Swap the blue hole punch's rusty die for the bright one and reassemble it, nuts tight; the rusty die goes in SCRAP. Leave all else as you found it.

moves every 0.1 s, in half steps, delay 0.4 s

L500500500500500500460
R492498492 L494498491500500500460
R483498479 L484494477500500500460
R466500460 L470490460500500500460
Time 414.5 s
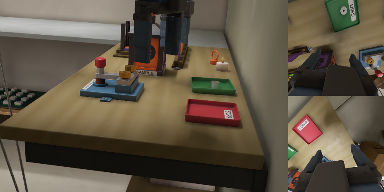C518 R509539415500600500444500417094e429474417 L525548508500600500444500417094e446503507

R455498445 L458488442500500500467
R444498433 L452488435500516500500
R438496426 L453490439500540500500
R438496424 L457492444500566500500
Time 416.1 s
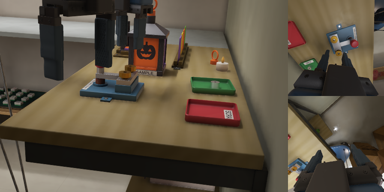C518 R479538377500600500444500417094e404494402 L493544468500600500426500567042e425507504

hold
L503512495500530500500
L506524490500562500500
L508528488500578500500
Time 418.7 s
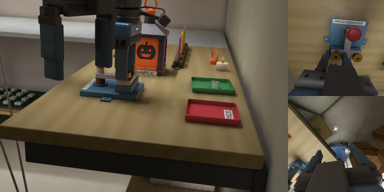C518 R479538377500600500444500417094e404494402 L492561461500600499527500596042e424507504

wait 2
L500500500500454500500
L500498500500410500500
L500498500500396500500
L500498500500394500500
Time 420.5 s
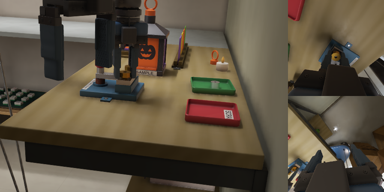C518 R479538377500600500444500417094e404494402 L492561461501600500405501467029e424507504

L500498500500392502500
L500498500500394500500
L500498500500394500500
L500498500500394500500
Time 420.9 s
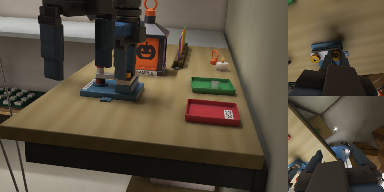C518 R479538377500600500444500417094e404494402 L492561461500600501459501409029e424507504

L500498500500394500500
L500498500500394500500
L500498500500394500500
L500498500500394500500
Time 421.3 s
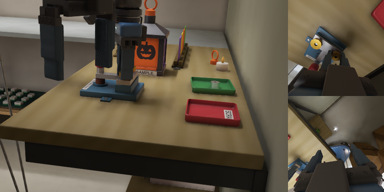C518 R479538377500600500444500417094e404494402 L492561461500600500539501408029e424507503

L500498500500394500500
L500498500500394500500
L500498500500394500500
L500498500500400500510
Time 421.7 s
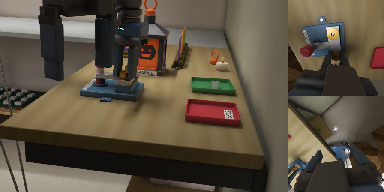C518 R479538377500600500444500417094e404494402 L492561461500600500594500465029e424507503

L500498500500440500508
L500498500500480500500
hold
L498500500500508500500
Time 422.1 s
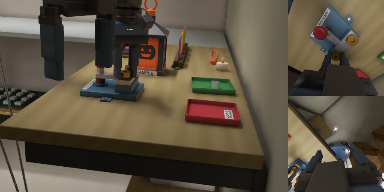C518 R479538377500600500444500417094e404494402 L492561461500600500589500545029e424507504

L498500500500548500500
L498500500500588500500
L500500500500604500500
L500500500500608500500
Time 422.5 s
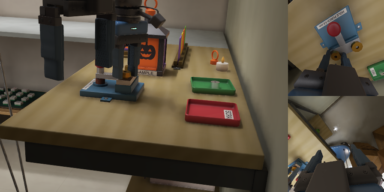C518 R479538377500600500444500417094e404494402 L492561461500600499574500567037e424507504

L500500502500610500500
L500500502500610500500
L500500500500608500500
L498498500500608500500
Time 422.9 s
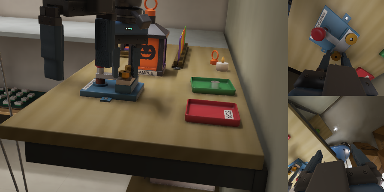C518 R479538377500600500444500417094e404494402 L492561461500600500598500518037e424507504

L498498500500610500500
L500500500500608500500
L500500500500608500500
L500500500500608500500
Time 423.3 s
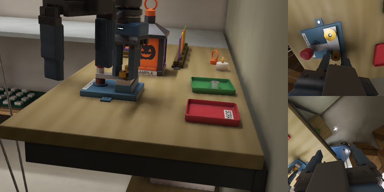C518 R479538377500600500444500417094e404494402 L492561461500600500579500439037e424507503

L500500500500610500500
L500500500500610500500
L500498500500608500500
L500498500500608500500
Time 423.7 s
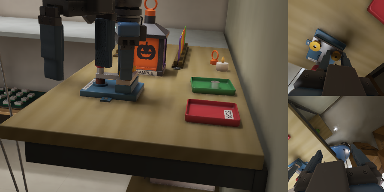C518 R479538377500600500444500417094e404494402 L492561461500600500508500400037e424507504

L500500500500608500500
L500500500500608500500
L500500502500610500500
L500500500500610500500
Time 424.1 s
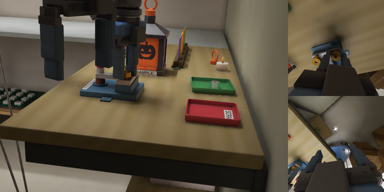C518 R479538377500600500444500417094e404494402 L492561461500600500431500428037e424507504

L498498500500608500500
L498498500500608500500
L500500500500608500500
L500500500500608500500
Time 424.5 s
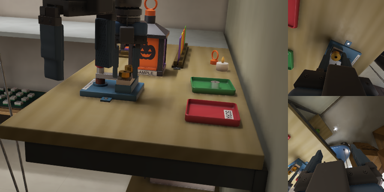C518 R479538377500600500444500417094e404494402 L492561461500600500400500503037e424507504

L500500500500610498500
L500500500500602498500
L500498500500562500500
L500498500
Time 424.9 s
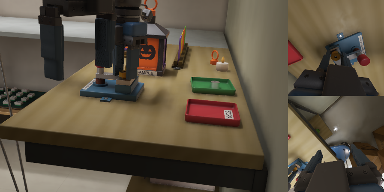C518 R479538377500600500444500417094e404494402 L492561461500600500435500576037e424507504

L500500500500502500500
L498500500500500500489
hold
L500500500
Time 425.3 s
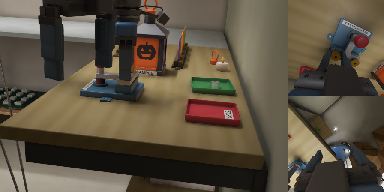C518 R479538377500600500444500417094e404494402 L492561461501600500498500600037e424507504

hold
hold
hold
L500500500500454500496
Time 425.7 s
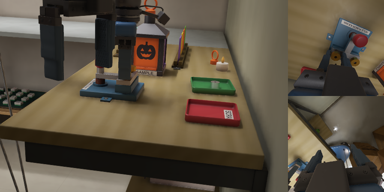C518 R479538377500600500444500417094e404494402 L492561461501600500499500600033e424507504

L500500500500408500500
L500500500500394500500
L500500500500392500500
L500500502500390500500
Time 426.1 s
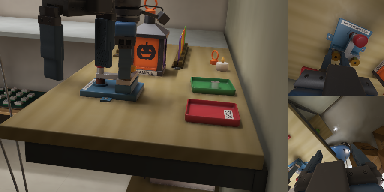C518 R479538377500600500444500417094e404494402 L492561461501600500494500600029e424507504

L500500502500390500500
L500500502500390500500
L500500502500392500500
L500500502500392500500
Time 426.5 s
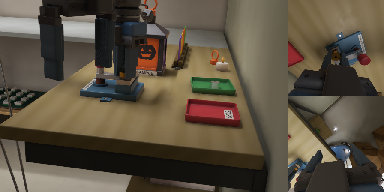C518 R479538377500600500444500417094e404494402 L492561461501600500423500564029e424507504

L500500502500392500500
L500500502500392500500
L498500500500390500500
L498500500500390500500
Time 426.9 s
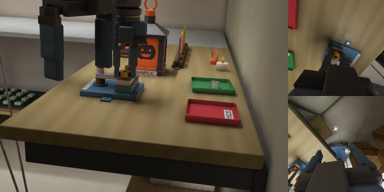C518 R479538377500600500444500417094e404494402 L492561461500600501401501486029e424507504

L498500500500392500500
L498500500500392500500
L498500500500392500500
L498500500500392500500
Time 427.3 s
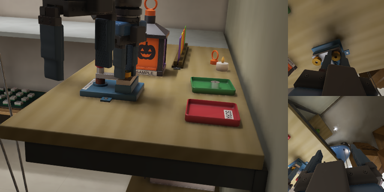C518 R479538377500600500444500417094e404494402 L492561461500600501445500417029e424507503

L498500500500390500500
L498500500500390500500
L498500500500392500500
L498500500500392500500
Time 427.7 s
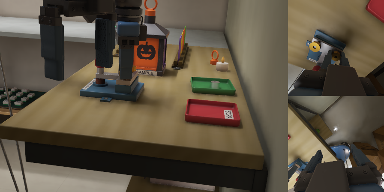C518 R479538377500600500444500417094e404494402 L492561461500600500525500403029e424507503

L500500500500392500500
L500500500500392500500
L500500500500390500500
L500500500500390500500
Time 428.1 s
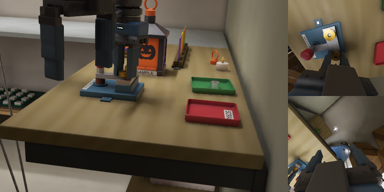C518 R479538377500600500444500417094e404494402 L492561461500600500589500453029e424507504

L500500500500398500510
L500500500500438500509
L500500500500480500500
hold
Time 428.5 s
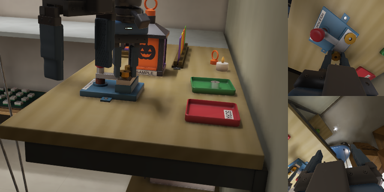C518 R479538377500600500444500417094e404494402 L492560461500600500594500535029e424507504

L500498500500508500500
L500498500500546500500
L500500500500588500500
L500500500500606500500
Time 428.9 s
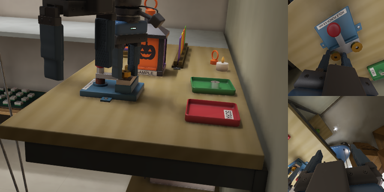C518 R479538377500600500444500417094e404494402 L492561461500600500574500567038e424507504

L500498500500608500500
L500498500500610500500
L500500500500610500500
L498500500500608500500
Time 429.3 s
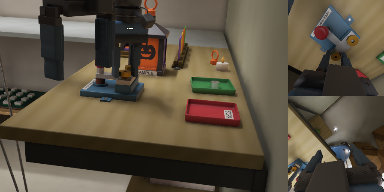C518 R479538377500600500444500417094e404494402 L492561461500600500596500528038e424507504

L498500500500608500500
L500500500500610500500
L500500500500608502500
L500500500500608500500
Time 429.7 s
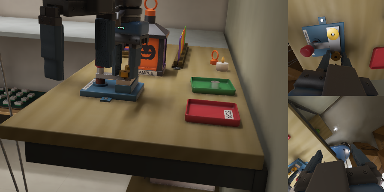C518 R479538377500600500444500417094e404494402 L492560461500600500585500447038e424507503

L500500500500608500500
L500498500500608500500
L500498500500610500500
L500500500500610500500
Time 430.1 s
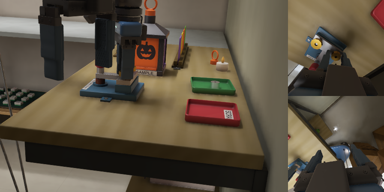C518 R479538377500600500444500417094e404494402 L492561461499600500518501402038e425507503

L500500500500608500500
L500500500500608500500
L500500502500608500500
L500500502500610500500
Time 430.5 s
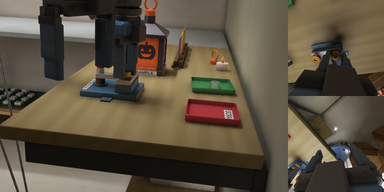C518 R479538377500600500444500417094e404494402 L492560461500600501439501421038e424507503

L500498500500608500500
L500498500500608500500
L500500500500610500500
L498500500500610500500
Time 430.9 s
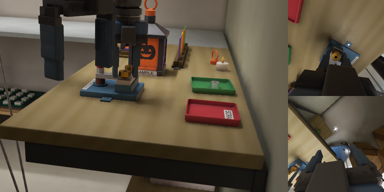C518 R479538377500600500444500417094e404494402 L492561461500600501400500492038e424507504

L498500500500608500500
L500500500500608500500
L500500500498602500500
L500498500498562500500
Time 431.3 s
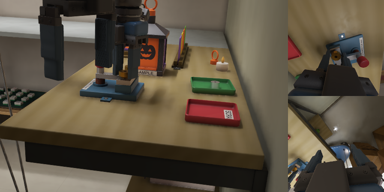C518 R479538377500600500444500417094e404494402 L492560461500600500428500569038e424507504

L500498500500520500500
hold
L500500498500500500488
hold
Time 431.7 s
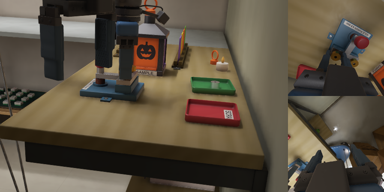C518 R479538377500600500444500417094e404494402 L492561461500600499496501600038e424507504

hold
hold
hold
hold
